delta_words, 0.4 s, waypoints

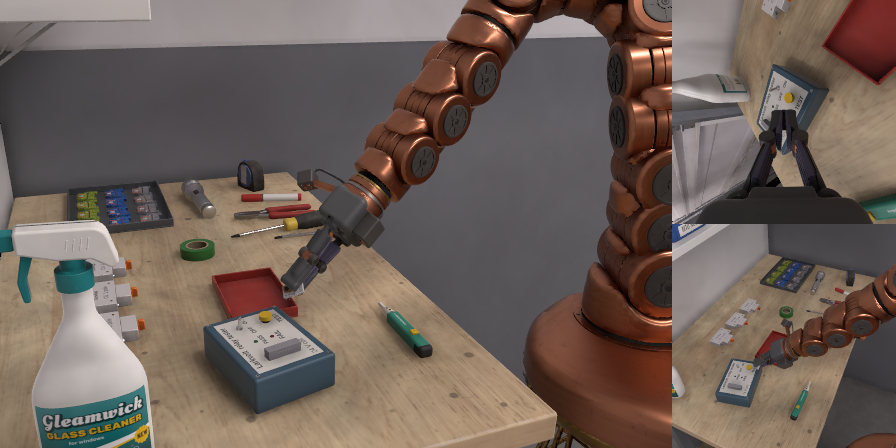R -48 369 769, -62 67 -40, 32 68 66, 4. Camera 472, 0 35 94, 100 -1 0

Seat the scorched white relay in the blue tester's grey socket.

R left 5 up 14 near 49 tipaway 28 ccw 31 tipleft 22 close 4
